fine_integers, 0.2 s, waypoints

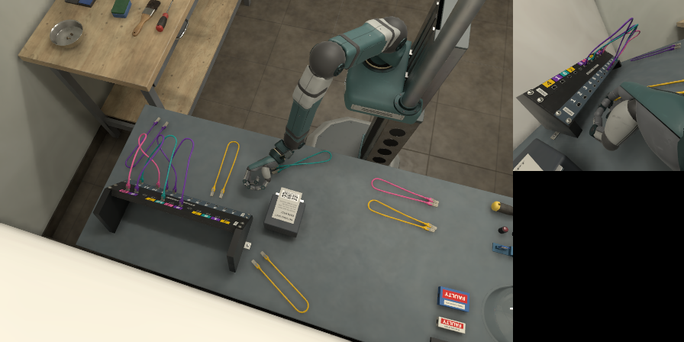R 367 563 894, -11 93 -35, 99 12 0, 0, tips 17 40 106, 20 51 107, 7 44 68. Base. Camera 180 933 2090, 16 -35 -93, -95 -29 -5
36721,56337,89358,-13636,-15358,-9404,0,1718,3959,10555,2012,5138,10710,662,4396,6761,0,0,0

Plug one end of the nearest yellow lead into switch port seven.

36736,56343,89351,-13612,-15370,-9388,57,1818,3009,11505,1812,6389,11862,662,4396,6911,8,0,6
